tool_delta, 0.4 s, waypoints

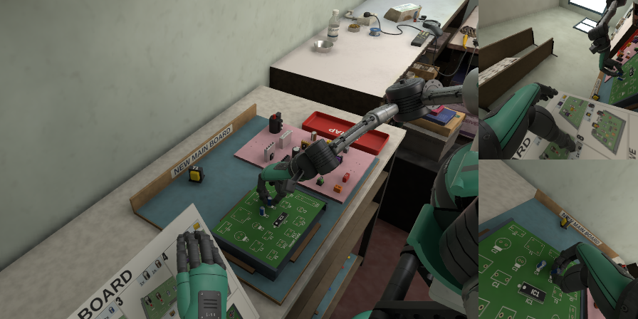R 61 701 689, -6 100 2, -79 -6 61, 3, tips 15 39 123, 24 57 124, 6 56 125, -11 43 56, -22 42 51. L -89 545 367, -39 59 71, -18 71 -68, 96, tips 15 12 123, 21 -106 124, 4 -106 125, -13 -107 122, -28 -104 102. Base. Camera 765, -2 63 78, 100 3 0

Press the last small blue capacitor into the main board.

R501498516500500500497t503523489i497487494m499489495r500500500l500500500 L500500501 B500500500
